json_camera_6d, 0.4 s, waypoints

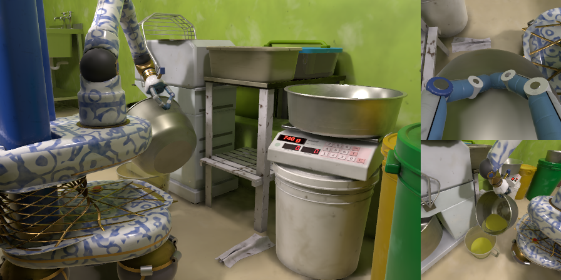R -175 -126 1409, 44 84 -33, -90 40 -17, 0, tips 0 -7 141, 6 1 142, -8 4 147. Camera 769, 1 -96 -26
{"arm": {"position": [-0.175, -0.126, 1.409], "rotation": [0.006, -0.374, -0.927, -0.900, 0.402, -0.168], "gripper": 0.000, "thumb": [0.000, -0.007, 0.141], "index": [0.006, 0.001, 0.142], "middle": [-0.008, 0.004, 0.147]}}

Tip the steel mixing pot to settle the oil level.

{"arm": {"position": [-0.177, -0.132, 1.410], "rotation": [0.013, -0.360, -0.933, -0.904, 0.394, -0.165], "gripper": 0.011, "thumb": [0.000, 0.003, 0.135], "index": [-0.012, -0.008, 0.128], "middle": [0.020, -0.011, 0.123]}}
